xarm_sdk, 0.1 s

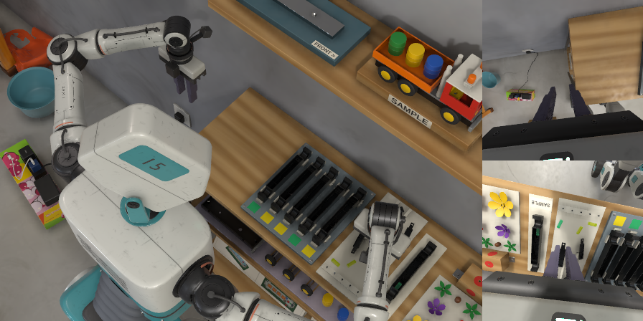R 457 -390 81, 15 0 -99, -7 100 -1, 15. L 438 281 133, 0 0 -100, 3 -100 0, 35. Base. Camera -254 -656 1734, 35 37 -86, 70 -71 -2
right.set_servo_cartesian([456.9, -389.8, 81.0, -179.3, 8.3, -175.8])
right.set_gripper_position(99)
left.set_servo_cartesian([437.6, 280.7, 132.6, 179.8, 0.0, 1.8])
left.set_gripper_position(229)
base.move(0.0, 0.0, 0.0)

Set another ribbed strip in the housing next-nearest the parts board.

right.set_servo_cartesian([464.8, -344.6, 86.1, -177.4, 3.1, -175.6])
right.set_gripper_position(63)
left.set_servo_cartesian([438.1, 280.9, 132.2, 179.7, 0.0, 1.8])
base.move(0.2, 0.1, 0.0)
